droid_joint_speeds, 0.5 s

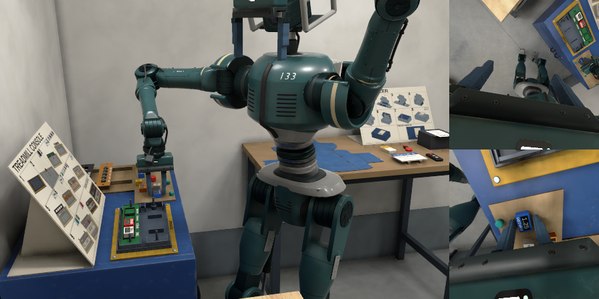R joints 94 71 -121 126 -105 68 2, 331 -292 924, 0 0 -100, 83 -56 0, 33. L joints 156 30 -121 84 -37 105 -134, 379 172 1385, 0 0 -100, 0 -100 0, 110. Torso joints 475. Base. Camera 1129 798 1472, -68 -67 -30, -70 72 -2

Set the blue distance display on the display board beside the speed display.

[0.00, 0.00, 0.00, 0.00, 0.00, 0.00, 0.00, 0.83, 0.00, 0.00, 0.00, 0.00, 0.00, 0.00, 0.00, 0.00, 0.000, 0.000, 0.000, 0.000]
